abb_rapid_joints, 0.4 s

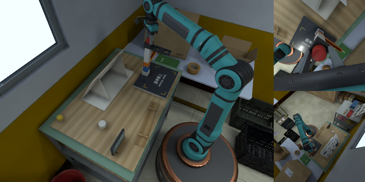R joints 26 1 82 0 97 108, 604 -261 336, 0 0 -100, 73 -69 0, 48. Base. Camera 297 618 959, 25 -58 -78, -90 -43 4
MoveAbsJ [25.6,1.5,81.8,0.0,96.6,107.8], vmax, fine, tool0;
g_MoveTo 47.6;
Set_base [0.0,0.0,0.0];

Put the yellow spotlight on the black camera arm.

MoveAbsJ [23.2,2.5,77.5,-1.0,99.9,107.0], vmax, fine, tool0;
g_MoveTo 67.6;
Set_base [0.2,0.2,0.0];
